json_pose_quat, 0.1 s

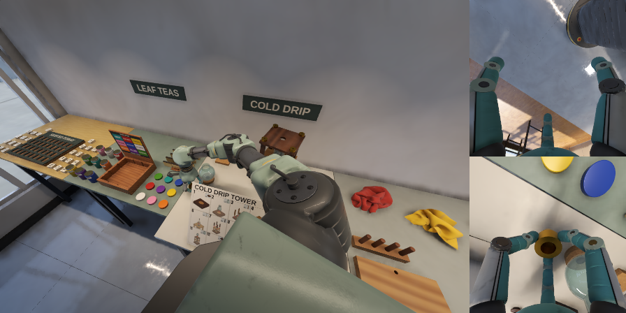R 547 -373 61, 1 0 -100, 21 -98 0, 37, tips 0 -25 147, 23 13 146, -23 14 147. L 96 540 450, 0 0 -100, 0 -100 0, 142, tips 0 82 147, 71 -41 147, -71 -41 147. Base. Head -57 43. Camera 72 -69 775, 40 -61 -69, -84 -55 0
{"right": {"position": [0.547, -0.373, 0.061], "rotation": [0.001, 0.994, 0.106, 0.003], "gripper": 0.037, "thumb": [0.000, -0.025, 0.147], "index": [0.023, 0.013, 0.146], "middle": [-0.023, 0.014, 0.147]}, "left": {"position": [0.096, 0.540, 0.450], "rotation": [0.000, -1.000, 0.000, 0.002], "gripper": 0.142, "thumb": [0.000, 0.082, 0.147], "index": [0.071, -0.041, 0.147], "middle": [-0.071, -0.041, 0.147]}, "base": [0.000, 0.000, 0.000], "head": [-0.991, 0.755]}

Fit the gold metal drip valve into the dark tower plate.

{"right": {"position": [0.528, -0.392, 0.120], "rotation": [0.000, 0.994, 0.106, 0.002], "gripper": 0.022, "thumb": [0.000, -0.015, 0.143], "index": [0.012, 0.008, 0.142], "middle": [-0.010, 0.005, 0.142]}, "left": {"rotation": [0.001, -1.000, 0.000, 0.002]}}
